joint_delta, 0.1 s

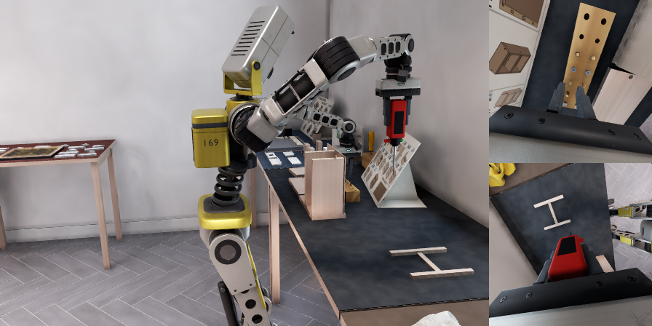R joints 139 34 -124 85 -51 92 134, 459 -202 1221, 1 0 -100, -100 8 -1, 42. L joints 84 49 -105 57 98 -71 -83, 533 417 891, 0 0 -100, -100 0 0, 22. Torso joints 462. Base. Camera -94 -1379 1432, 9 96 -25, 99 -10 -3

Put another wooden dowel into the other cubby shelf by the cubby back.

R501499501499501501500490 L490495502492500507497500 B500500500
